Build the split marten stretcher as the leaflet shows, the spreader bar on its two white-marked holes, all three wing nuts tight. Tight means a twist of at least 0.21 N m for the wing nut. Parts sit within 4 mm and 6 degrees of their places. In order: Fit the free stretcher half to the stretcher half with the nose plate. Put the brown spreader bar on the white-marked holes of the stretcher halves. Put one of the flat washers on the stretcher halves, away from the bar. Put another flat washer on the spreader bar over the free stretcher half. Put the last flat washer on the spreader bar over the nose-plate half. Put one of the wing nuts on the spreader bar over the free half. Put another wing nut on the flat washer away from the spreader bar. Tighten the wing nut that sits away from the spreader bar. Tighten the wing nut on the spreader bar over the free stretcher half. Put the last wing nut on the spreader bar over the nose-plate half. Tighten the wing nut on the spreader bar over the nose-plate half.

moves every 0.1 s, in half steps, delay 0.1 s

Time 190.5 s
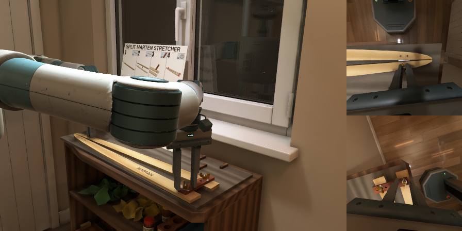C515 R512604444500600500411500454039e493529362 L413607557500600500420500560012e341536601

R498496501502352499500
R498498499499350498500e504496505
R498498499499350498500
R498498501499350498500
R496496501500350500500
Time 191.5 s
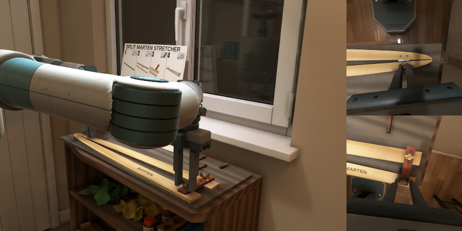C515 R512604444500600500583500444039e493528362 L413607557500600500420500560012e341536601

R498496501500350500500
R498496501500350500500
R496498499500352500500
R496498499500352500500
R498498499500352500500e503496503
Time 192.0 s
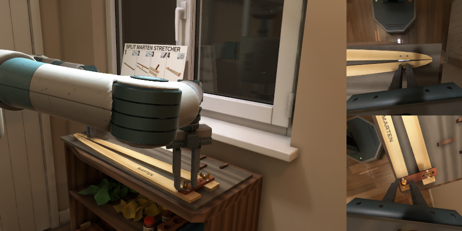C515 R512604444500600500585500553039e493528362 L413607557500600500420500560012e341536601

R498498501500350500500
R498498501500350500500
R498498501500350500500
R498498499500350500500
R498498499500352500500
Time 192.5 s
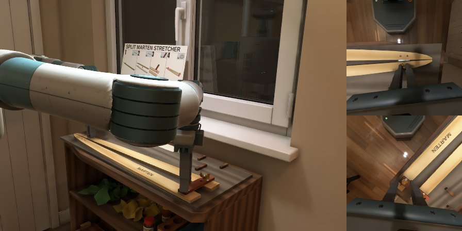C515 R512604444500600500507500600039e493528362 L413607557500600500420500560012e341536601

R496496499500352500500
R498496501500352500500
R498496501501358498500e503494503
R498498501501396498500
hold
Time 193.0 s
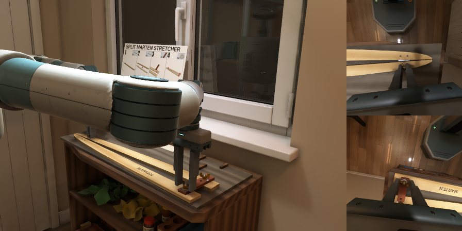C515 R512604444499600500418499557039e493528362 L413607557500600500420500560012e341536601

R496498499500478500500
hold
hold
R498496501
hold
hold
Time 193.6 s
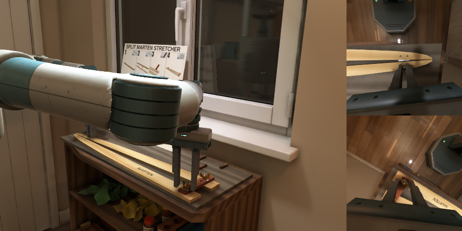C515 R512604444500600500406500535039e493527361 L413607557500600500420500560012e341536601

R498498501500500500461
hold
hold
hold
R498498499499506498500
R498498499500546500500
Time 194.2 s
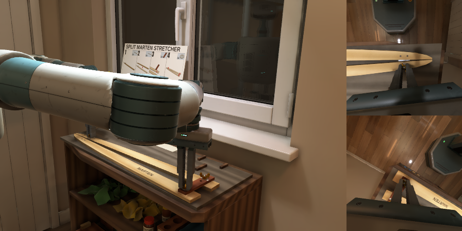C515 R512604444500600500406499535012e493527362 L413607557500600500420500560012e341536601

R498498499500590500500
R498498499500626500500
R498498499500642500500
R498498499500648500500
R496498499500650500500
